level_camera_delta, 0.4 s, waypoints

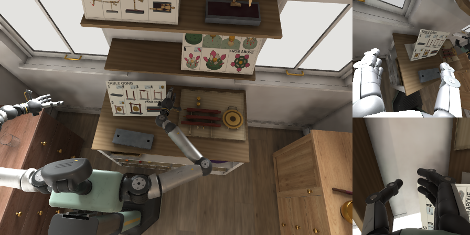R -35 1178 687, 24 19 95, -6 98 -18, 32, tips 0 -28 144, 23 22 146, 0 22 146, -23 22 146. L -738 1092 575, 57 58 59, 82 -42 -39, 126, tips 0 76 145, 23 -74 147, 0 -74 147, -23 -74 147. Base. Camera 1479, 0 92 39, 100 0 0

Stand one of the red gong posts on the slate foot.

R535537511509537537493t500502501i500503501m500503501r500503501 L500500500i500500500m500500500r500500500 B500500500
